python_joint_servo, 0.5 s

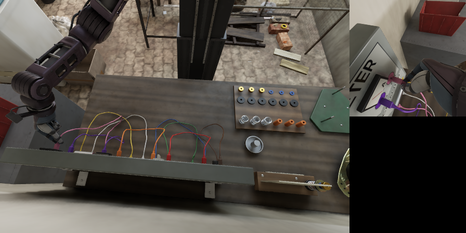R joints 31 41 -1 63 33 -70 93, 568 -475 214, 57 42 -71, 0 -86 -50, 0, tips 10 31 105, 14 44 106, 5 37 55, -9 35 49, -18 35 44. Torso joints 887. Base. Camera 651 -64 739, -36 -6 -93, -9 100 -3
arm.servo_j([0.541, 0.723, -0.017, 1.105, 0.569, -1.222, 1.621])
arm.gripper.move(0.000)
arm.move_thumb(0.010, 0.031, 0.105)
arm.move_index(0.014, 0.044, 0.106)
arm.move_middle(0.005, 0.037, 0.055)
arm.move_ring(-0.009, 0.035, 0.049)
arm.move_little(-0.018, 0.035, 0.044)
torso.move(0.887)
base.move(0.000, 0.000, 0.000)

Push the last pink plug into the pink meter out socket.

arm.servo_j([0.576, 0.707, -0.032, 1.066, 0.558, -1.207, 1.614])
arm.move_thumb(0.013, 0.041, 0.102)
arm.move_index(0.015, 0.034, 0.102)
